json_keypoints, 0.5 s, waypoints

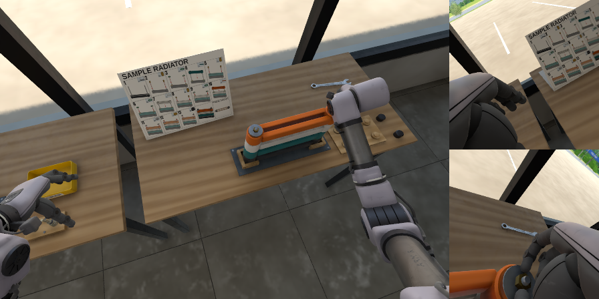R 548 -534 240, -1 -1 -100, 77 -63 0, 10, tips 16 28 108, 22 64 109, 5 43 74, -11 40 66, -27 37 59. L 450 311 336, 0 -20 -98, -100 0 0, 96, tips 15 12 123, 26 -105 124, 5 -106 125, -16 -106 122, -40 -102 103. Base. Head -17 64. Camera 219 -18 873, 42 -13 -90, -30 -96 0
{"right": {"points": [549.1, -532.8, 359.5, 535.8, -524.2, 239.6, 559.4, -543.5, 239.5], "thumb": [15.5, 28.3, 108.3], "index": [22.4, 64.1, 109.4], "middle": [5.0, 43.5, 74.0], "ring": [-11.3, 40.2, 65.8], "little": [-27.0, 37.4, 59.2]}, "left": {"points": [449.5, 334.6, 453.3, 391.6, 310.8, 335.7, 507.6, 310.9, 335.8], "thumb": [15.0, 12.0, 123.1], "index": [25.9, -105.4, 124.4], "middle": [5.0, -106.2, 125.3], "ring": [-16.1, -106.3, 121.7], "little": [-39.7, -102.0, 103.2]}, "base": [0.0, 0.0, 0.000], "head": [-0.300, 1.120]}

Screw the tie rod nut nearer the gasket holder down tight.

{"right": {"points": [552.2, -532.1, 360.3, 537.6, -538.7, 240.4, 565.8, -526.4, 240.2], "thumb": [14.8, 28.3, 108.7], "index": [22.4, 63.9, 109.5], "middle": [5.0, 43.1, 73.4], "ring": [-11.4, 40.4, 65.6], "little": [-27.3, 37.3, 58.9]}, "left": {"points": [449.6, 334.3, 453.4, 391.8, 310.6, 335.7, 507.8, 310.7, 335.8]}, "base": [0.3, -0.1, 0.000], "head": [-0.298, 1.120]}
